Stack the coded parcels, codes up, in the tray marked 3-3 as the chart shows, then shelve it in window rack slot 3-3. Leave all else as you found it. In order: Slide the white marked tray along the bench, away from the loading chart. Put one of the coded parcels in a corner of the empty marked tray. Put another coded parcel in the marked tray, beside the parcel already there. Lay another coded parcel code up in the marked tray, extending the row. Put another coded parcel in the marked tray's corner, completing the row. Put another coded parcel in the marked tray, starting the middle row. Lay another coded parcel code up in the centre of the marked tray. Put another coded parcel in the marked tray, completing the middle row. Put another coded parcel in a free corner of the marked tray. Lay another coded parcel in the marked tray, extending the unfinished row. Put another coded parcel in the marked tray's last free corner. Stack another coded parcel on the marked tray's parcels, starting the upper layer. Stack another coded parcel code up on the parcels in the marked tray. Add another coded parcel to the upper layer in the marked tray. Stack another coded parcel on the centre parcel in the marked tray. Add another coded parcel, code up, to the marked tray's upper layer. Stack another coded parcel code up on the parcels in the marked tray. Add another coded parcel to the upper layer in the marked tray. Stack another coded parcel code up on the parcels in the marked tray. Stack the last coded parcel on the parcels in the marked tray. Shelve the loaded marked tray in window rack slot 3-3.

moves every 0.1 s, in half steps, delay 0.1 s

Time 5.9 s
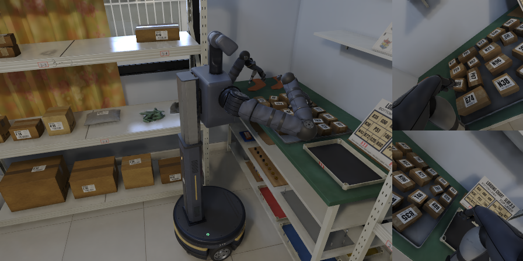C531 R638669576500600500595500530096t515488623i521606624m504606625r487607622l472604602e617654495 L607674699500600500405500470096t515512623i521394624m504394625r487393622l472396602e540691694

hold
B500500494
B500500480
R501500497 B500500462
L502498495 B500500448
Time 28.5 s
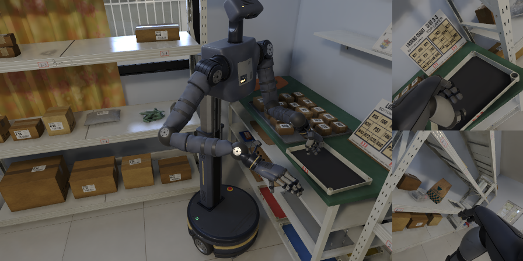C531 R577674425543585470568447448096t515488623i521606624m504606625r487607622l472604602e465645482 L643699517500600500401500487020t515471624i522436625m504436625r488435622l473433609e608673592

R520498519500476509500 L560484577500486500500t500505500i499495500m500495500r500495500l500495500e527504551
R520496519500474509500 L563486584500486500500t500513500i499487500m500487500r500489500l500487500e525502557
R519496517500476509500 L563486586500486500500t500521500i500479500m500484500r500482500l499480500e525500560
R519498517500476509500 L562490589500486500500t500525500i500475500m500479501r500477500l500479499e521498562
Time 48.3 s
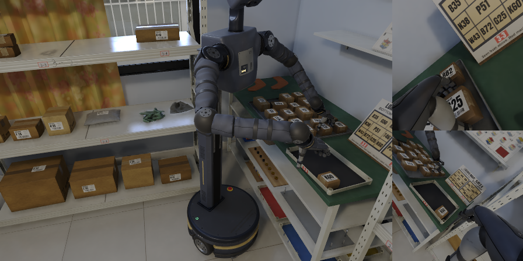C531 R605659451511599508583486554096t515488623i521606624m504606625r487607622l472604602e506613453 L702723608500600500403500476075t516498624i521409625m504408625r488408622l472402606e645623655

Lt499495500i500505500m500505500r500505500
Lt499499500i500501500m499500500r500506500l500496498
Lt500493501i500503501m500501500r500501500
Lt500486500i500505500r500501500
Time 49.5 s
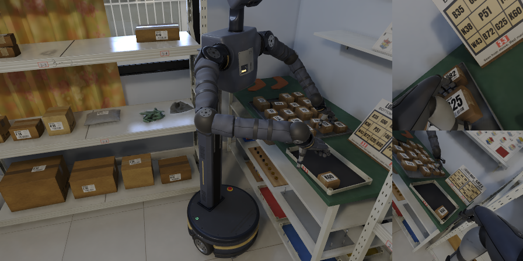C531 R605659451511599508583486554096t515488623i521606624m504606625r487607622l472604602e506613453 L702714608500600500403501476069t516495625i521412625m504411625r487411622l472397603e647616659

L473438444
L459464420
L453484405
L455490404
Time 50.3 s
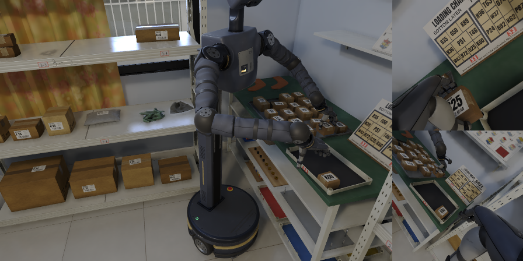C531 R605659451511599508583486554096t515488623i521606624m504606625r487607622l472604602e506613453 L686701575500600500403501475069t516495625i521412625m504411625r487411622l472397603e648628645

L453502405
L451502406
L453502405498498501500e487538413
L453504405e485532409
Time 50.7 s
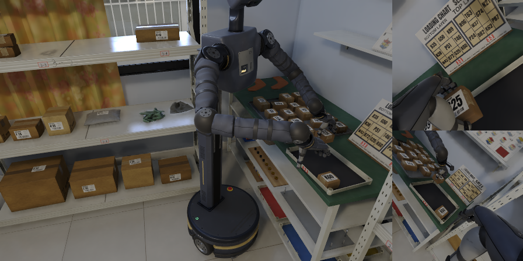C531 R605659451511599508583486554096t515488623i521606624m504606625r487607622l472604602e506613453 L674702551500600500403500475069t516495625i521412625m504411625r487411622l472397603e646641622

L451506406e480528408
L452508408e474522406
L454510407e469518405
L454512407e465514405
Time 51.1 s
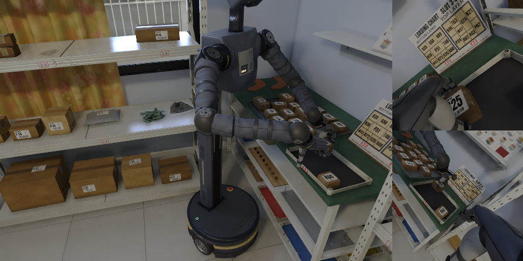C531 R605659451511599508583486554096t515488623i521606624m504606625r487607622l472604602e506613453 L664703533500600500403500474069t516495625i521412625m504411625r487411622l472397603e642645607

L455516413500498500500e463508411
L460516421e464502417
L468514440
L479510459
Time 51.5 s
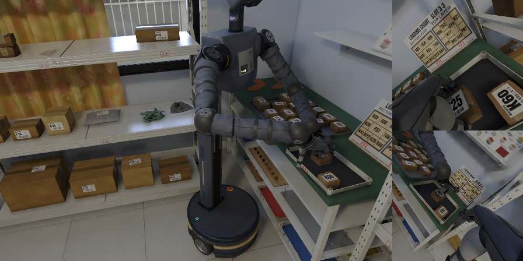C531 R605660451511599508583486554096t515488623i521606624m504606625r487607622l472604602e506613453 L654707512500600501404500473069t516495625i521412625m504411625r487411622l472397603e633647583

L491506480
hold
hold
hold
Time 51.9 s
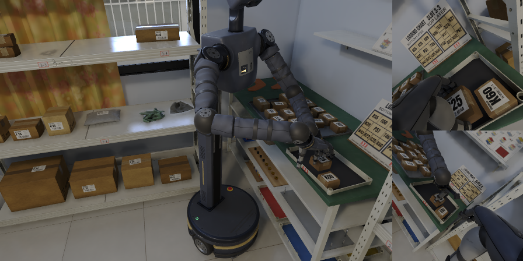C531 R605659451511599508583486554096t515488623i521606624m504606625r487607622l472604602e506613453 L652708508500600500404500473069t516495625i521412625m504411625r487411622l472397603e631647581

L497516502498502501500
L494534501498504501500
L496544500
L497544499
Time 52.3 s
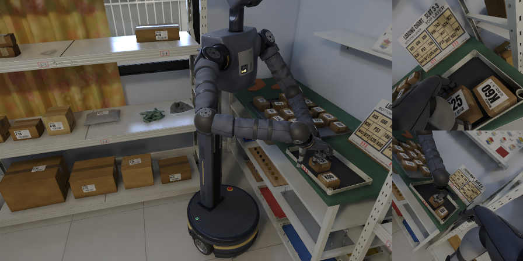C531 R605659451511599508583486554096t515488623i521606624m504606625r487607622l472604602e505613453 L651713508500600499403500475069t516495625i521412625m504411625r487411622l472397603e629648581

L498542501
L500534500
L500524500
L500516500t500489500i500506500m500503500
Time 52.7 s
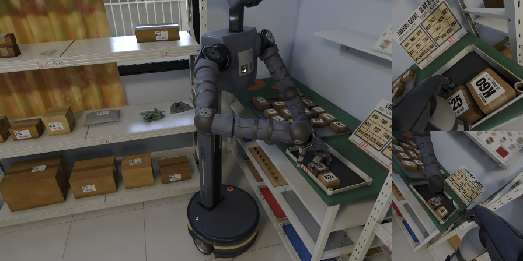C531 R605659451511599508583486554096t515488623i521606624m504606625r487607622l472604602e505613453 L651721508500600500403500475069t516495625i521412625m504411625r487411622l472397603e626649579

Lt500496500i500502500m500501500r500501500
Lt500501500i500499500m500499500r500499500
Lt500502500i500498500m500498500r500497500l500499499
Lt500503500i500497500m500496500r500496500
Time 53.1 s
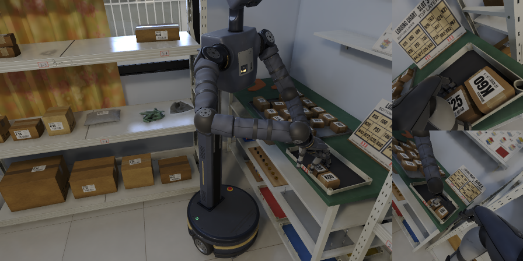C531 R605659451511599508583486554096t515488623i521606624m504606625r487607622l472604602e505613453 L651723508500600499403500475072t516497625i521410625m504410625r487410621l472397603e626649579

Li500497500r500496500
Lt500502500l500500501
Lt500502500l500501501
L500498500l500503502
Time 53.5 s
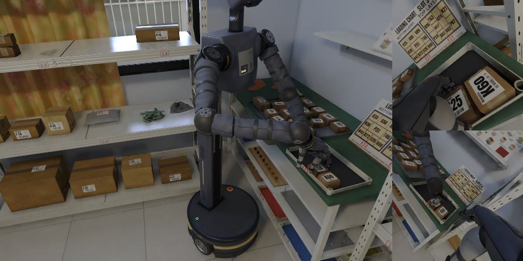C531 R605659451511599508583486554096t515488623i521606624m504606625r487607622l472604602e506613453 L651723508500600499403499475077t515499625i521407625m504407625r487407622l472396602e626649579

L500480500l500504502
L500460500i500499500m500499500r500499500l500505502e518492508
L500442500l500505502e525488511
L500432500l500504502e525490511
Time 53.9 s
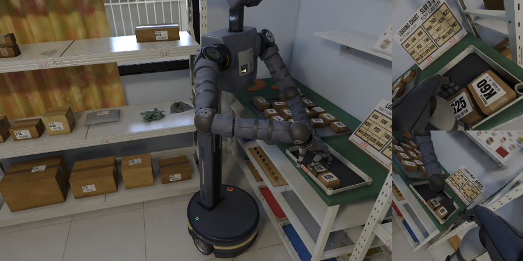C531 R605659451511599508583486554096t515488623i521606624m504606625r487607622l472604602e506613453 L651715508500600499403500475079t515500625i521407625m504406625r487406622l472402605e629648581

L500442500l500503502
L500460500l501503502
L500480500l500501500
L500494500
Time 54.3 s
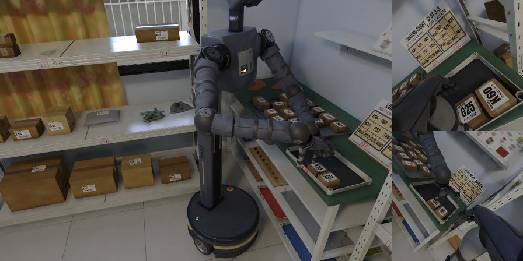C531 R605659451511599508583486554096t515488623i521606624m504606625r487607622l472604602e506613453 L651706508500600499403500475079t515500625i521407625m504406625r487406622l473406607e632647582

hold
Ll500501501
hold
L499500498e482512501
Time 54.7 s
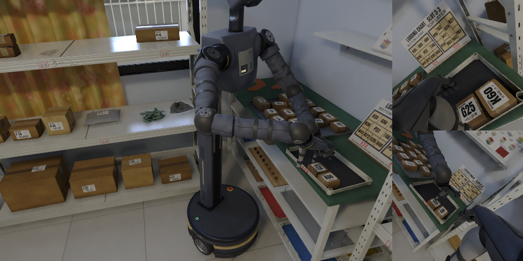C531 R605659451511599508583486554096t515488623i521606624m504606625r487607622l472604602e506613453 L651705508500600499403500475079t515500625i521407625m504406625r487406622l472406607e632646582

Ll500499500e463524503
L498500501e454528503
Le451528503
Le450526501
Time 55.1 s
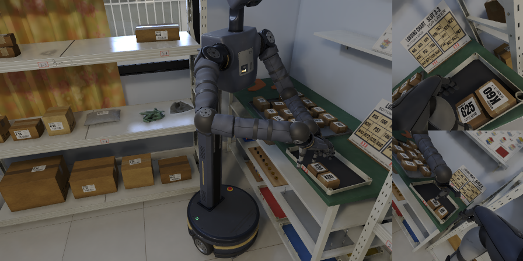C531 R605660451511599508583486554096t515488623i521606624m504606625r487607622l472604602e506613453 L651705508499600499403499475079t515500625i521406625m504406625r487406622l472406607e623652582

Le448522497
Le452518497
hold
hold
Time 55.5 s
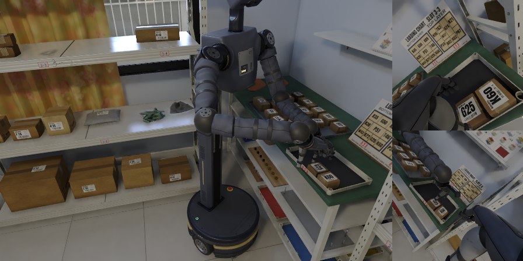C531 R605660451511599508583486554096t515488623i521606624m504606625r487607622l472604602e506613453 L651705508499600499403499475079t515500625i521406625m504406625r487406622l472406607e614656582

hold
L510494522
L519486546
L528480569
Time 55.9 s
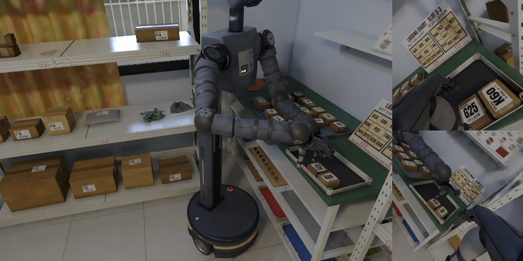C531 R605660451511599508583486554096t515488623i521606624m504606625r487607622l472604602e506613453 L653704512500600500403500475079t515500625i521406625m504406625r487406622l472406607e615657587

L535478586t500503500i500497500m500497500r500497500l500496498
L538480596
L539484597
L539490597502502499500
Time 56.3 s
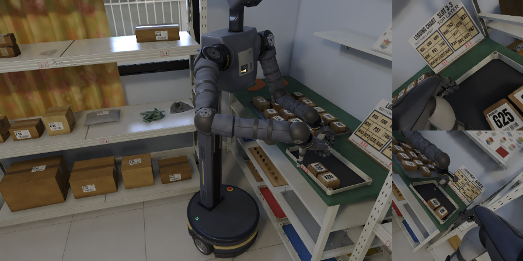C531 R605659451511599508583486554096t515488623i521606624m504606625r487607622l472604602e506613453 L661700533500600499403499475085t515503625i521404625m504403625r487403622l473405607e619659606

L541494596e520490592
L541498596e519484590
L540500599e513482592
L540500599e509478589
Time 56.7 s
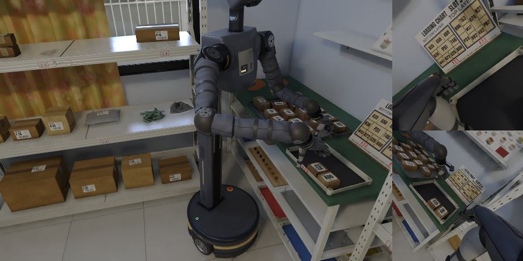C531 R605659451511599508583486554096t515488623i521606624m504606625r487607622l472604602e506613453 L669699552500600500403500476085t515503625i521404625m504403625r487403622l473405607e622657621

L540500599e508470587
L540502599
L540502599
L541502596
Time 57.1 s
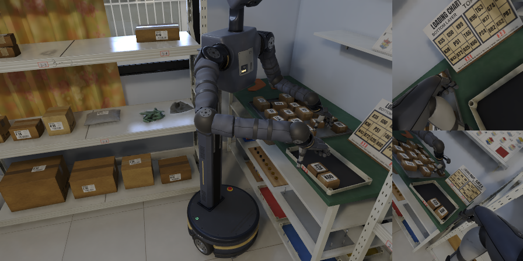C531 R605659451511599508583486554096t515488623i521606624m504606625r487607622l472604602e506613453 L678699574500600500403500476085t515503625i521404625m504403625r487403622l473405607e624651641

L542504598
L540504599e505446573
L540504599
L540504599
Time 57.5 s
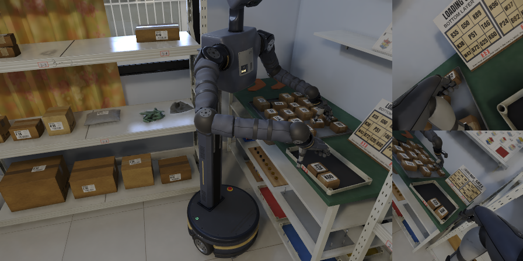C531 R605660451511599508583486554096t515488623i521606624m504606625r487607622l472604602e506613453 L689700599500600500403500476085t515503625i521404625m504403625r487403622l473405607e624637662

L539506597
L539506597
L540506599e499446539
L540506599
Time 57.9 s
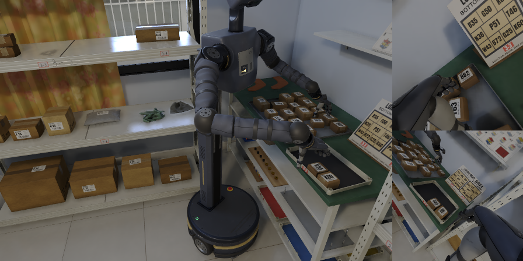C531 R605659451511599508583486554096t515488623i521606624m504606625r487607622l472604602e505613453 L696701618500600500403500476085t515503625i521404625m504403625r487403622l473405607e623629670

L540508599
L539510597
L541510596
L541512596e515468510
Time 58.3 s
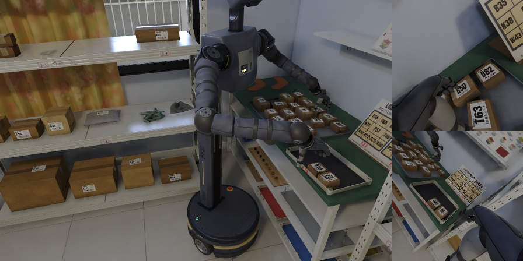C531 R605659451511599508583486554096t515488623i521606624m504606625r487607622l472604602e505613453 L707703642500600500403500476085t515503625i521404625m504403625r487403622l473405607e623618677

L539514597e521470504
L536516592500502500500e522478499
L533516582
L527512563
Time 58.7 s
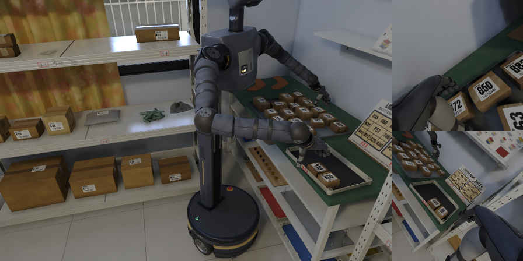C531 R605660451511599508583486554096t515488623i521606624m504606625r487607622l472604602e506613453 L714707661500600499403499477085t515503625i521404625m504403625r487403622l473405607e627613678

L517506543
L508502523
hold
hold
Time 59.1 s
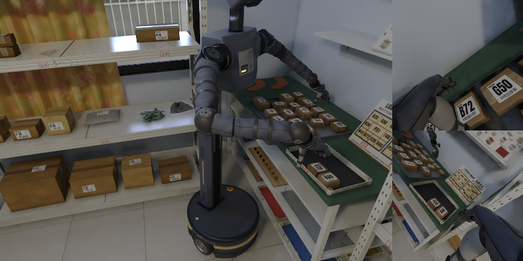C531 R605659451511599508583486554096t515488623i521606624m504606625r487607622l472604602e505613453 L717708669500600499403500477085t515503625i521404625m504403625r487403622l473405607e630611676

hold
L500520500502498499500
L501540502
L500548500
L502546499
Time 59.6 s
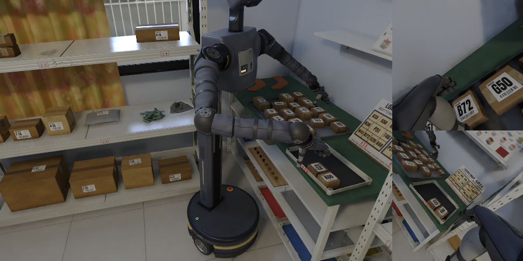C531 R605659451511599508583486554096t515488623i521606624m504606625r487607622l472604602e506613453 L717713669500600500403500476085t515503625i521404625m504403625r487403622l473405607e630618673

L502542499
L499534498
L499522498
L500510500
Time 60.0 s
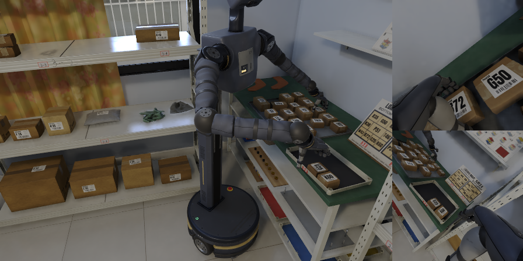C531 R605659451511599508583486554096t515488623i521606624m504606625r487607622l472604602e506613453 L717721669500600500403500476085t515503625i521404625m504403625r487403622l473405607e631624669

L498504501
hold
hold
Lt500496500i500505500m500504500r500504500l499505502
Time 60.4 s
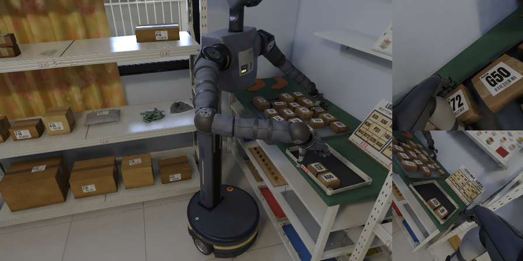C531 R605659451511599508583486554096t515488623i521606624m504606625r487607622l472604602e505613453 L717723669500600500403500476085t515503625i521404625m504403625r487403622l473405607e631625668

Lt500495500i500506500m500505500r500505500l499506502
Lm500505500r500505500l500506502
Lt499496500i500506500m500505500r500505500l500504500
Lt499500500i500506500m500505500r500505500l500496499
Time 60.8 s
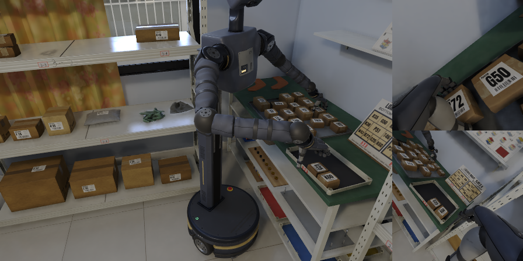C531 R605659451511599508583486554096t515488623i521606624m504606625r487607622l472604602e506613453 L717723669500600500403500476075t516499624i521410625m504409625r487409622l473414610e631625668

Li500506500m500505500r500505500
Li500501500m500505500r500505500
Lm500505500r500505500
Lm500501500r500505500
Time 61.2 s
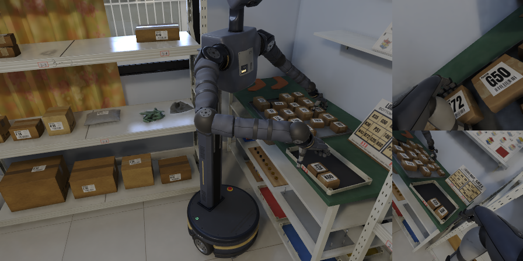C531 R605659451511599508583486554096t515488623i521606624m504606625r487607622l472604602e506613453 L717723669500600500403500476072t515501624i521413625m504414625r487415622l473409609e631625668

Lt500494501i500504500r500504500
Lt500487501i500506500m500501500r500501500
Lt500483501i500508500m500503500r500501500l500501500
hold
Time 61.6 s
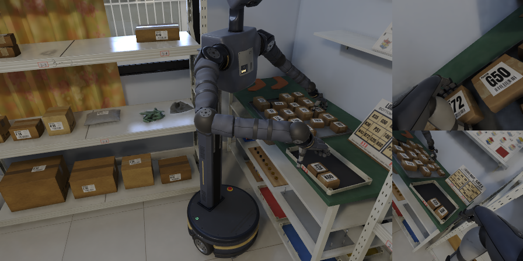C531 R605659451511599508583486554096t515488623i521606624m504606625r487607622l472604602e506613453 L717723669500600500403500476070t515499625i521415625m504414625r487415622l473410609e631625668

L500494500i499508500m500504499
L501486502
L501470502
L499450498i500508500
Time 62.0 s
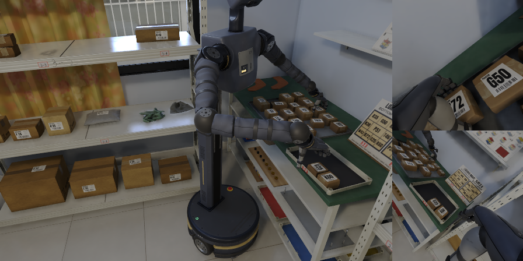C531 R605659451511599508583486554096t515488623i521606624m504606625r487607622l472604602e506613453 L717721669500600500403500476069t515498625i521415625m504415625r487415622l474414610e630624669

L495426491
L487416477
L472436447501500502500
L459464420e476490518
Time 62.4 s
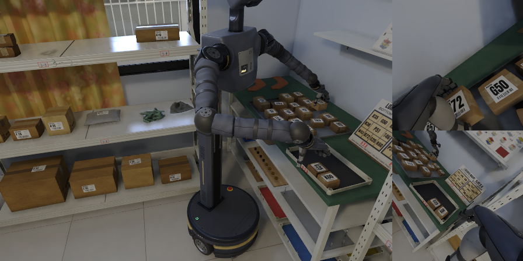C531 R605659451511599508583486554096t515488623i521606624m504606625r487607622l472604602e506613453 L714704663500600501403500476069t515498625i521415625m503415625r487415622l474414610e627611679

L455480408e477510508
L454488407e480520502
L453492405e485528494
L453496405498498501500e491532489
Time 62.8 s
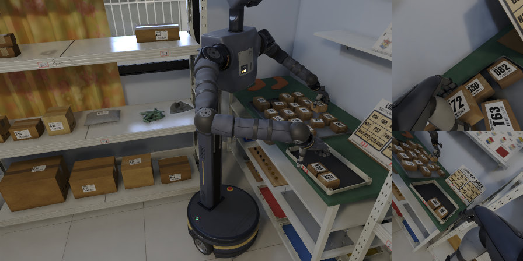C531 R605659451511599508583486554096t515488623i521606624m504606625r487607622l472604602e506613453 L704701642500600501403500476069t515498625i521415625m503415625r487415622l474414610e622615679

L453498405e496536484
L453500405e500538479
L450500404e501542474
L451500406
